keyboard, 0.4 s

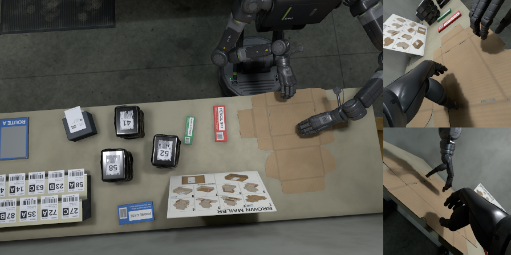R 456 1282 373, 6 86 -51, 29 -50 -82, 33, tips 15 23 124, 21 71 126, 4 71 125, -12 72 122, -27 74 109. L 561 1289 223, 1 100 -3, 95 0 30, 94, tips 15 8 124, 21 -101 126, 4 -101 125, -12 -102 122, -28 -101 104. Base. Camera 1339, 0 99 15, 100 0 0

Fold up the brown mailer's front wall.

R> d17 f1 w24 k2 e2 L> a19 f3 w10 i2 e8 l2
